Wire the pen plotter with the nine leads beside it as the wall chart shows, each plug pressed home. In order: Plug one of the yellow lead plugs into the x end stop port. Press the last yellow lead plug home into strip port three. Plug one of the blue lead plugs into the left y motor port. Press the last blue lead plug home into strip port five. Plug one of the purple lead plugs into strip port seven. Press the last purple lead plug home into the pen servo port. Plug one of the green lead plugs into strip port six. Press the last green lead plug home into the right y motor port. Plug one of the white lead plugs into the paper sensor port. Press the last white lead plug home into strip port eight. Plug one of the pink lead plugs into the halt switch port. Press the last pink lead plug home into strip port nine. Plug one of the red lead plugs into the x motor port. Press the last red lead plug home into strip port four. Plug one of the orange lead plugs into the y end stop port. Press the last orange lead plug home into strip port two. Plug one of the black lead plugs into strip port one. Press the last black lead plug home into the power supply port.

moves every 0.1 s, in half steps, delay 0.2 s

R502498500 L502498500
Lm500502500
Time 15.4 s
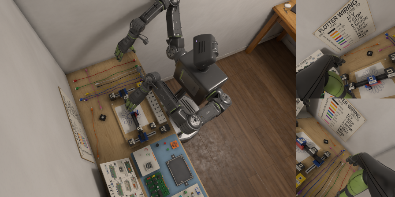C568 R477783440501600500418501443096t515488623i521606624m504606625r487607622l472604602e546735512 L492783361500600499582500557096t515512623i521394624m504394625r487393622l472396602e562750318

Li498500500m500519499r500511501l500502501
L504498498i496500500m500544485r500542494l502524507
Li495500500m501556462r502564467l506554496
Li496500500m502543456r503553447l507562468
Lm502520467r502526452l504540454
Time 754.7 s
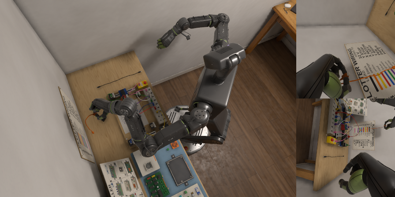C568 R532803477438574525462500407010t515529624i515564625m506544574r490541566l479539559e639778509 L443745327437564456557500418001t518465606i519443608m506455563r490457556l478459551e510773294

hold
hold
hold
hold
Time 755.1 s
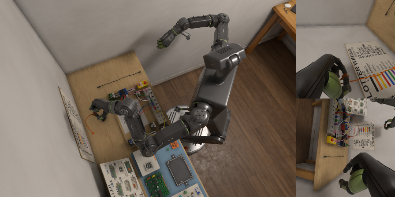C568 R532803477438574525462500407010t515529624i515564625m506544574r490541566l479539559e639778509 L443745327437564456557500418001t518465606i519443608m506455563r490457556l478459551e510773294

hold
hold
hold
hold
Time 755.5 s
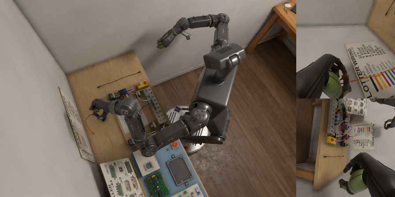C568 R532803477438574525462500407010t515529624i515564625m506544574r490541566l479539559e639778509 L443745327437564456557500418001t518465606i519443608m506455563r490457556l478459551e510773294

hold
hold
hold
hold
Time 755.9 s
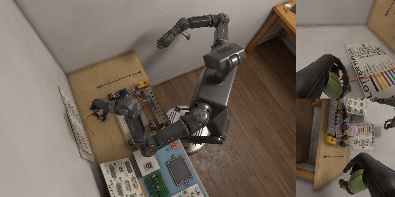C568 R532803477438574525462500407010t515529624i515564625m506544574r490541566l479539559e639778509 L443745327437564456557500418001t518465606i519443608m506455563r490457556l478459551e510773294

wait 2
Lt502495498i501507496l500500499
hold
L503496499
L504494505500502500500
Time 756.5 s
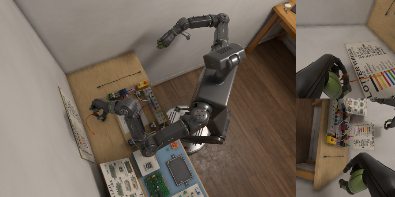C568 R532803477438574525462500407010t515529624i515564625m506544574r490541566l479539559e639778509 L443745327437564456557500418002t518466607i519443608m506455563r490457556l478459551e510773294

L506490510
L508486515500504500500
L509484521500506500500
L513482527500508500500
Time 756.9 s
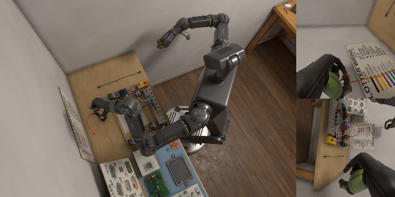C568 R532803477438574525462500407010t515529624i515564625m506544574r490541566l479539559e639778509 L444744329436564457556500417002t519466607i519443608m506455563r490457556l478459551e510773295

L515480531500510500500
L517480536500512500500
L519478542500512500500
L520478547500514500500
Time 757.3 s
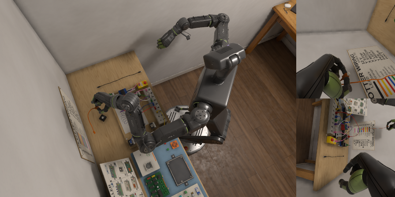C568 R532803477438574525462500407010t515529624i515564625m506544574r490541566l479539559e639778509 L446740335434564461551500414002t519466607i519443608m506455563r490457556l478459551e508770298

L524480553500516500500
L527480560500516500500
L529480565499518502500
L531482570501520503500
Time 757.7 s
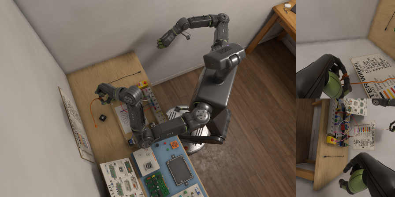C568 R532803477438574525462500407010t515529624i515564625m506544574r490541566l479539559e639778509 L450736346430564468541500409002t519466607i519443608m506455563r490457556l478459551e505768304

L533484574502522501500e494478524
L535484575500522500500
L536488573500522500500
L534490577502522501500
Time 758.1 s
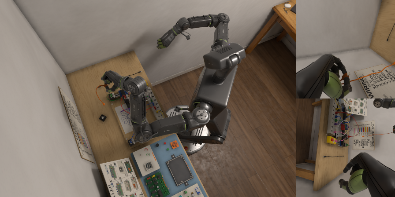C568 R532803477438574525462500407010t515529624i515564625m506544574r490541566l479539559e640777509 L456733363426563479527500404002t519466607i519443608m506455563r490457556l478459551e503764311

L534490577501522503500
L536492578501524503500
L537492576502524501500
L535494575500522500500
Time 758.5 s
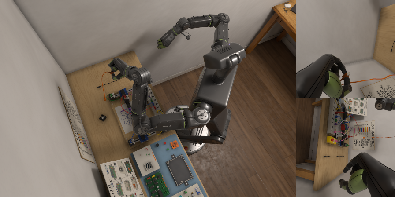C568 R532804477438574525462500407010t515529624i515564625m506544574r490541566l479539559e640777509 L463731378423563490513500401002t519466607i519443608m506455563r490457556l478459551e502761320

L535494575499522502500
L535496575501522503500
L534496572502522501500
L533498567502520501500
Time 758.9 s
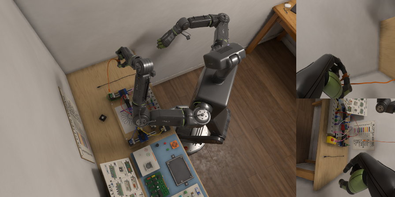C568 R532804477438574525462500407010t515529624i515564625m506544574r490541566l479539559e640777509 L471730398422562504494500400002t519466607i519443608m506455563r490457556l478459551e501760330

L531498562502520501500
L528498558502518501500
L525498552501516503500
L523498546501514503500
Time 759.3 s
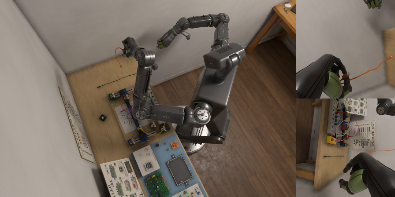C568 R532804477438574525462500407010t515529624i515564625m506544574r490541566l479539559e640777509 L477730413423561516479500402002t519466607i519443608m506455563r490457556l478459551e502759339

L521498543502514501500
L519498537500512500500e504490514
L517500532500510500500e503486504
L514498525502508501500
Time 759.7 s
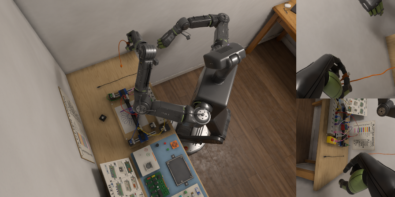C568 R532804477438574525462500407010t515529624i515564625m506544574r490541566l479539559e640777509 L482730424424561525469500405002t519466607i519443608m506455563r490457556l478459551e503758346

L512498520502508501500t499494497i500506497
L509500516500506500500e503498508
L506498510500504500500e502492501
L504496502e501494498
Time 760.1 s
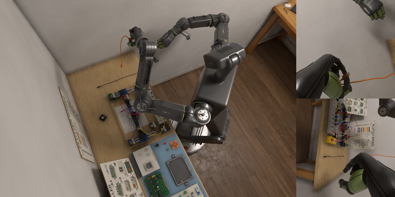C568 R532804477438574525462500407010t515529624i515564625m506544574r490541566l479539559e640777509 L484730431426560529464500407002t519466607i519443608m506455563r490457556l478459551e503756348

L504498497e500498496
hold
hold
hold
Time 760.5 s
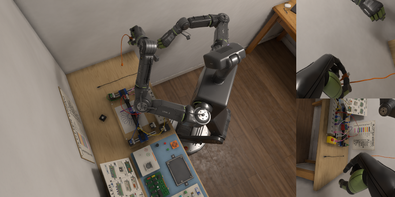C568 R532804477438574525462500407010t515529624i515564625m506544574r490541566l479539559e639777509 L485730432426560530462500407002t518466607i518443608m506455563r490457556l478459551e503755348

hold
L500498496
hold
L501496494
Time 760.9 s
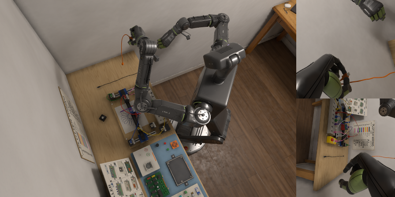C568 R532804477438574525462500407010t515529624i515564625m506544574r490541566l479539559e639778509 L485730432426560530462500407002t518466607i518443608m506455563r490457556l478459551e503755347

hold
hold
hold
hold
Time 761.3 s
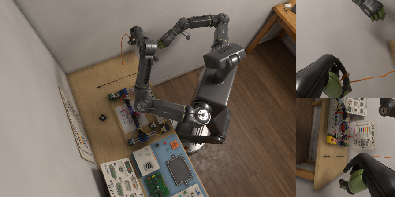C568 R532804477438574525462500407010t515529624i515564625m506544574r490541566l479539559e639778509 L485730432426560530463500407002t518466607i518443608m506455563r490457556l478459551e503755347

hold
hold
hold
hold
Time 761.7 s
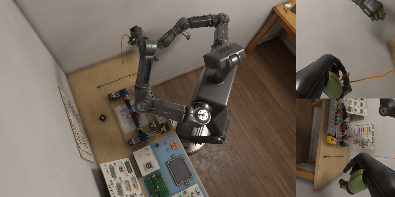C568 R532804477438574525462500407010t515529624i515564625m506544574r490541566l479539559e639778509 L485730432426560530463500407002t518466607i518443608m506455563r490457556l478459551e503755347

hold
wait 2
B498499505
B494497514
B489495526
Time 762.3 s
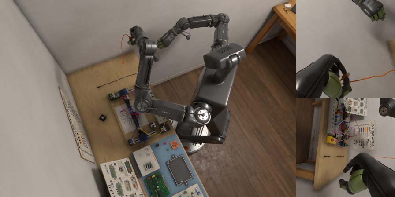C568 R532804477438574525462500407010t515529624i515564625m506544574r490541566l479539559e639778509 L485730432426560530463500407002t518466607i518443608m506455563r490457556l478459551e503755347

B484492537
B479490548
B475488557
B473486564
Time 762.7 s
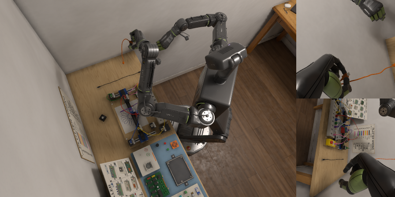C568 R529804472436574521469500405010t515529624i515564625m506544574r490541566l479539559e635777511 L486730423424560525469500405002t518466607i518443608m506455563r490457556l478459551e510755340

B471484569
B469483575
L500500500 B467483578
B467482580
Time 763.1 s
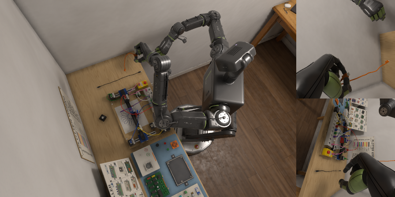C568 R527803457434574509487500401010t515529624i515564625m506544574r490541566l479539559e623777515 L493730401421560510487500401002t518466607i518443608m506455563r490457556l478459551e532755324

B467482579
B468482578
B469484573
B471485568
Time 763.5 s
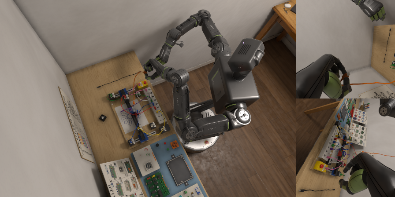C568 R526803438433574493511500401010t515529624i515564625m506544574r490541566l479539559e606777517 L507730375421560491511500401002t518466607i518443608m506455563r490457556l478459551e563755310

B474487561
B477488554
B481491545
B486493535
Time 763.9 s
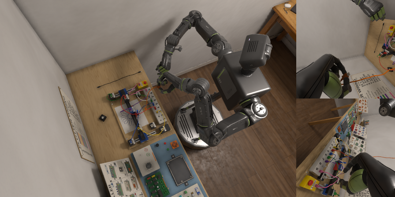C568 R530803421436574479531500405010t515529624i515564625m506544574r490541566l479539559e591778515 L523730356424560475531500405002t518466607i518443608m506455563r490457556l478459551e592755304

B490495523
B495497511
hold
hold
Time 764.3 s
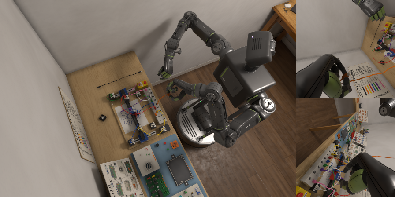C568 R533803413439574472541500409010t515529624i515564625m506544574r490541566l479539559e584778512 L534730347427560467541500409002t518466607i518443608m506455563r490457556l478459551e607755303

hold
hold
hold
hold
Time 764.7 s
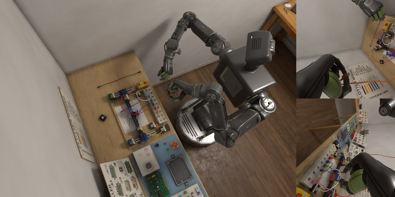C568 R533804412439574472542500409010t515529624i515564625m506544574r490541566l479539559e583778513 L533730347428561467542500409002t518466607i518443608m506455563r490457556l478459551e608755303

hold
hold
hold
hold
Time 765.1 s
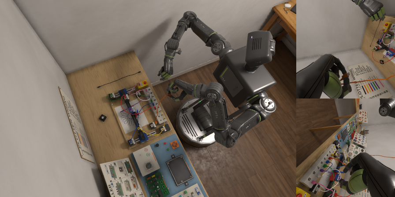C568 R533804413439574472542500409010t515529624i515564625m506544574r490541566l479539559e584778513 L534730347428560467542500409002t518466607i518443608m506455563r490457556l478459551e608755303

hold
hold
hold
R505492482499500502500t500496500i500504500
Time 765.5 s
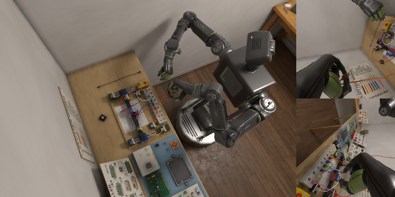C568 R533804412439574472542500409010t515529624i515564625m506544574r490541566l479539559e583778513 L534730347428560467542500409002t518466607i518443608m506455563r490457556l478459551e608755303

R508486462499500504500
R510482445498500507500
R509480435496500507500
R510476423496500509500
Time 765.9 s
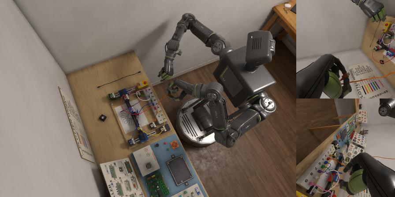C568 R533802409438573471542500409013t515527624i516567625m506544574r490541566l479539559e581781510 L534730347428560467542500409002t518466607i518443608m506455563r490457556l478459551e608755303

R511472412497500511500
R512468399495502512500
R509466392495502512500
R506466388495500512500
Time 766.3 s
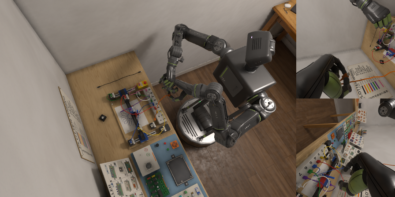C568 R535798393434568470542500409015t515525624i516568625m506544574r490541566l479539559e569792495 L534730347428560467542500409002t518466607i518443608m506455563r490457556l478459551e608755303

R504468389494500514500
R501472398493500512500
R496478410494500510500
R489484424496500509500
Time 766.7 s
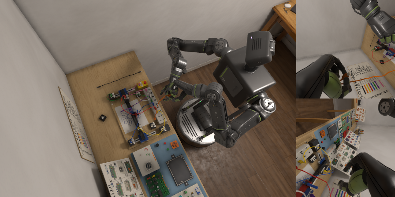C568 R535791369428561468541500409015t515525624i516568625m506544574r490541566l479539559e557797470 L534730347428560467542500409002t518466607i518443608m506455563r490457556l478459551e608755303

R485488438498500507500
R481492455497498505500
R479498470
R486500485
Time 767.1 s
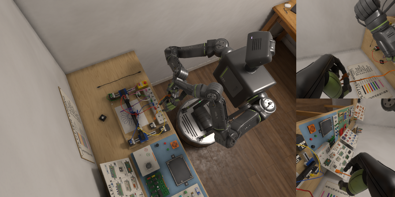C568 R532787352424556467540501409015t515525624i516568625m506544574r490541566l479539559e553796453 L534730347428560467542500409002t518466607i518443608m506455563r490457556l478459551e608755303

hold
hold
hold
R503502497504500493500t500503500i500497500
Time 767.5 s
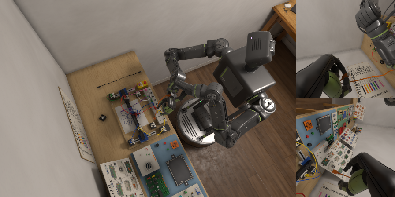C568 R529787348424555466541500409015t515525624i516568625m506544574r490541566l479539559e553796450 L534730347428560467542500409002t518466607i518443608m506455563r490457556l478459551e608755303

R500506492508500483500t501516496i502485496m500500498r500500498l500501499
R496510487510500476500t500507499i500494499m500500499r500499500l500501500
R496514485513498472500t501518494i502483494m500500497r500500498l500501498
R493516481514498469500t499492502i498508502m500500501r500500501l500500501
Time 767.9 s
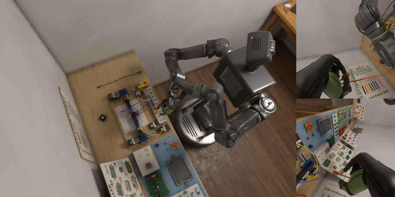C568 R529788347427560467541500409010t515529623i516564625m506544574r490541565l479539559e552795448 L534730347428560467542500409002t518466607i518443608m506455563r490457556l478459551e608755303

R488518478514498467500
R481516478508498471500
R479512483504498478500
R480508487501498487500t500498501
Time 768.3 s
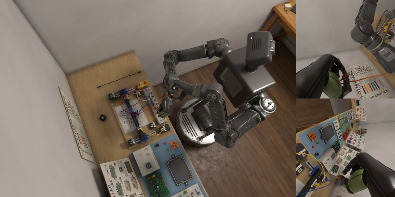C568 R527793343443578473543500410005t515533623i516561624m506544573r490540565l479539559e551791441 L534730347428560467542500409002t518466607i518443608m506455563r490457556l478459551e608755303

R485504492
R493500496499500498500
hold
hold
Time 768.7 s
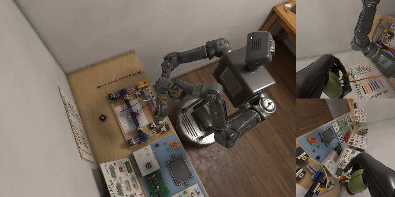C568 R523796340453584474544497410012t515527624i515566625m506544574r490540566l479539559e551790436 L534730347428560467542500409002t518466607i518443608m506455563r490457556l478459551e608755303

hold
hold
hold
hold
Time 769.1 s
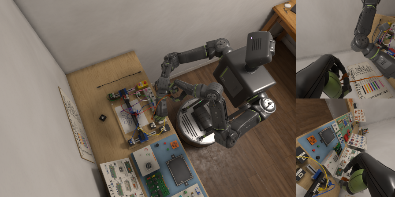C568 R523795340453584474544497410013t515527625i515566625m506544574r490540566l479539559e551790436 L534730347428560467542500409002t518466607i518443608m506455563r490457556l478459551e608755303

hold
R502498499503500503500
R502498499508500506500
R503498497511500509500
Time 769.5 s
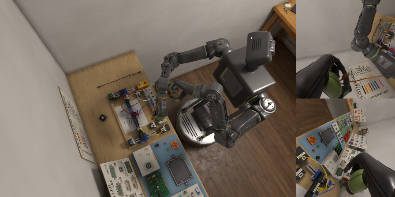C568 R523796340453584474544497410013t515527625i515566625m506544574r490540566l479539559e551790436 L534730347428560467542500409002t518466607i518443608m506455563r490457556l478459551e608755303

R503498497513500509500 Lt499494497
R505500496515500510500
R503498497516500512500
R503498497513500511500
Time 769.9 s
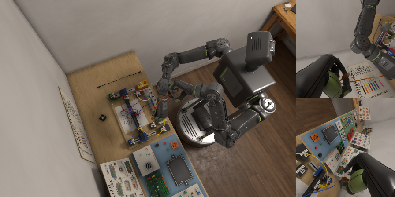C568 R523796339448583480544506410013t515527625i515566625m506544574r490540566l479539559e551787434 L534730347428560467542500409002t518466607i518443608m506455563r490457556l478459551e608755303

R504498499513500509500
R504498499510498508500
R502498499508498506500
hold
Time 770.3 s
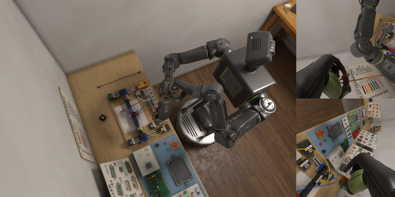C568 R523796339442581489543518411013t515527625i515566625m506544574r490540566l479539559e551783430 L534730347428560467542500409002t517466607i518443608m506455563r490457556l478459551e608755303

hold
hold
hold
hold
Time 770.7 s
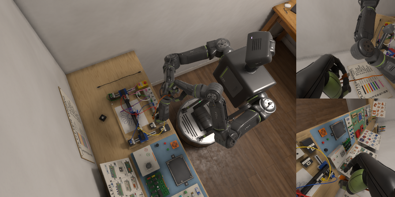C568 R523796339440579491543523413013t515527625i515566625m506544574r490540566l479539559e551782429 L534730347428560467542500409002t517466606i518443608m506455563r490457556l478459551e608755303

hold
hold
hold
R500498500t500504499i500499500
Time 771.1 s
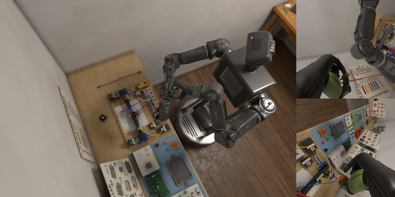C568 R523796339440579491543523413013t515527625i515566625m506544574r490540566l479539559e551782429 L534730347428560467542500409002t517466606i518443608m506455563r490457556l478459551e608755303

Rt501512497i501492498m500500498r500500499l500500499
R500498500t501506499i501497500m499500500r499500500l501500500
R500498500t501512497i502490497m500500498r500500498l500500498
R500498500t501511497i502489497m500500497r500500497l501500497
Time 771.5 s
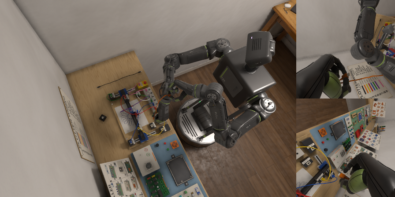C568 R522796339440580491543523413004t515533623i516562624m506544573r490540565l479539559e551782429 L534730347428560467542500409002t517466606i518443608m506455563r490457556l478459551e608755303

Rt501509497i501490497
Rt500506498i500494498m500500497r500500497l501500497
Rt500504499i500497499m500500497r500500497
Rm500500497l500500498
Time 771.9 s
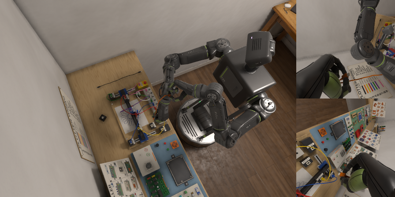C568 R522796339440579491543523413000t515536623i516559624m506544570r490540563l479539556e551782429 L534730347428560467542500409002t517466606i518443608m506455563r490457556l478459551e608755303

Rt501508498i501493498m500500497r500500497l500500498
Ri501492498m500500497l500500498
Rm500500497r500501497l500501498
Rt501509497i501491497m500500497
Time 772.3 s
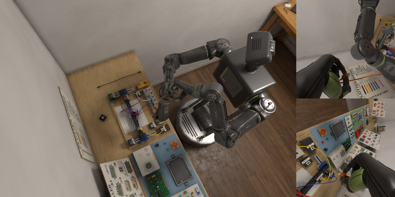C568 R522796339440579491543523413000t515536623i516560624m506544567r490540559l479540554e551782429 L534730347428560467542500409002t517466606i518443608m506455563r490457556l478459551e608755303

Rm500501498l500501499
Rm500501498r499501499l500501499
hold
R502496506 L506500498
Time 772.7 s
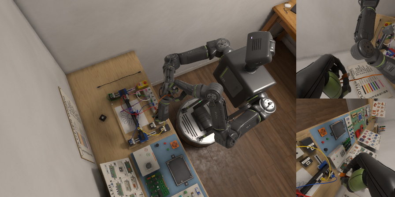C568 R522796339440579491543523413000t515537623i516559624m507545563r490541557l478541552e551782429 L534730347428560467542500409002t517466606i518443608m506455563r490457556l478459551e608755303

R502494514r500501499l500501499 L507502494
R502494522 L507506488
R502492531 L510510483
R502488537498502501500 L511516478
R503486541496502499500 L511522474
